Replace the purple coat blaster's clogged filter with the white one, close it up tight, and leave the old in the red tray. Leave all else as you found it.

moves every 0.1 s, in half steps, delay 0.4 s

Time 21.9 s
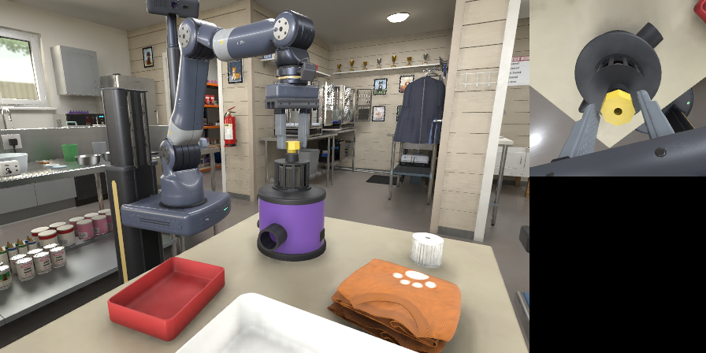C512 R521519408500600500406500465046e460449466

R500500500500614500500
R500500500499612502500
R497500501499612502500
R497498501500612500500
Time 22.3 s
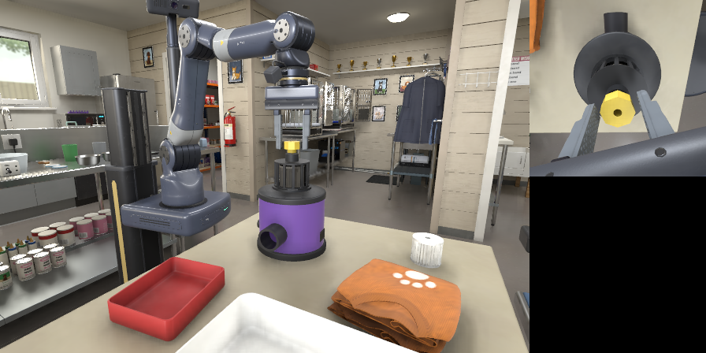C512 R521519407500600500412500547046e460449466

R500498500500612500500
R500498500500614500500
R499500502500614500500
R497500501500614500500
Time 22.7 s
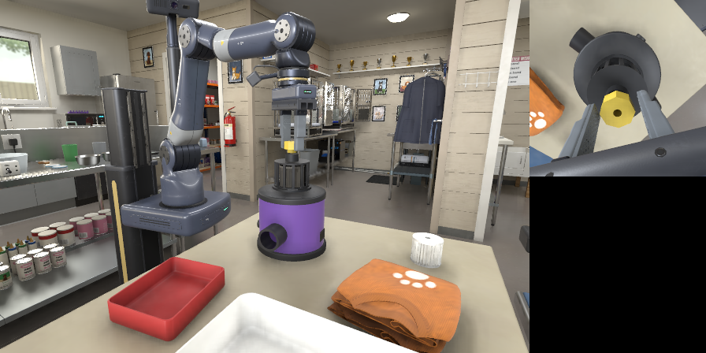C512 R521519408500600500477500597046e460449466

R498498499500612500500
R498498499500612500500
R499500502500614500500
R499500502499614502500
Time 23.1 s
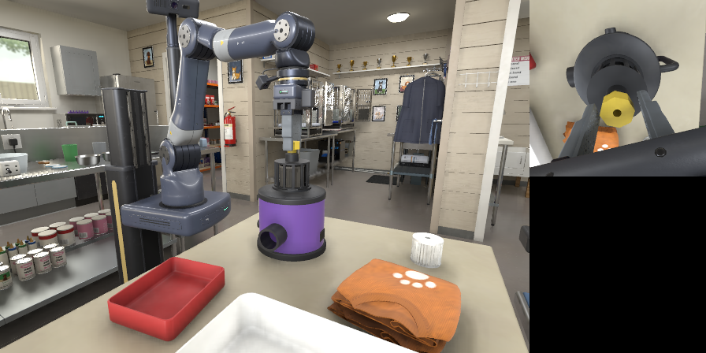C512 R521519408500600500559500581046e460449466

R500498500499614502500
R498498499500612500500
R497498501500614500500
R497500501500608500460
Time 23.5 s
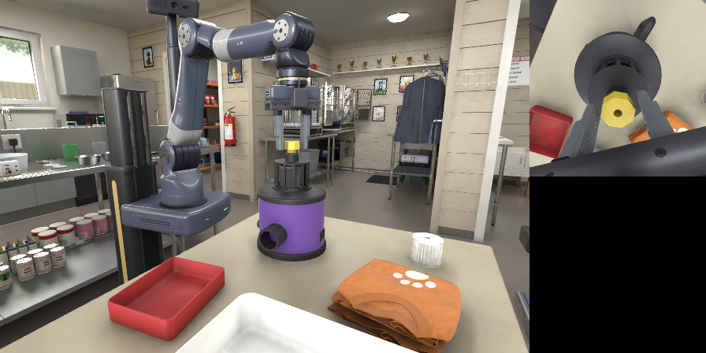C512 R521519408500600500600500508046e461449466

R500500500500564500460
R500500500500524500460
R499498502500502500465
R499498502500492500500
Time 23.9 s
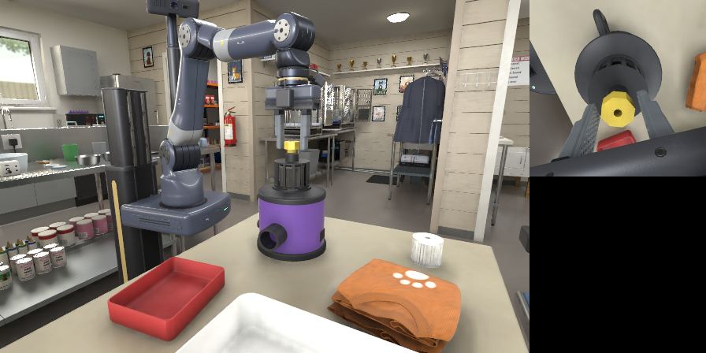C512 R521519407500600500565500424044e461449465

R499498502500452500500
R497498501500410500500
R497498501501390498500
R499498502501388498500
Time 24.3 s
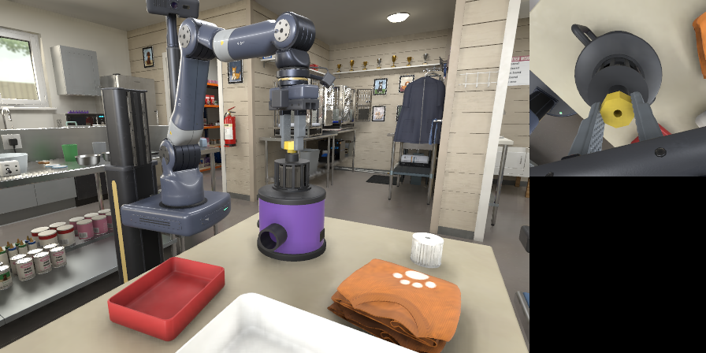C512 R521519407500600500558500418033e461449465

R499498502501386498500
R499498502501386498500
R499498502501386498500
R499498502501388498500
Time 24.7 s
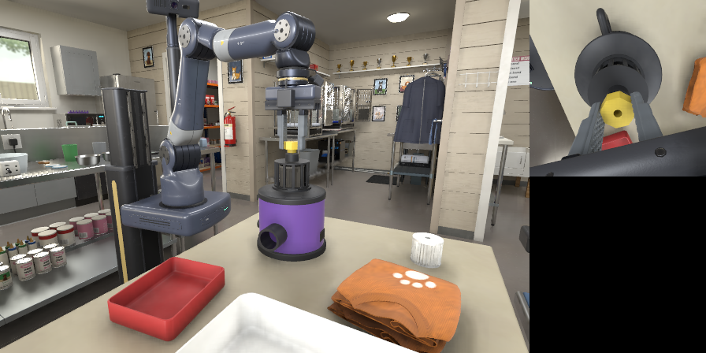C512 R521519407500600500598500482032e461449465

R499498502503386499500
R499498502503388499500
R499498502503386499500
R499498502503384499500
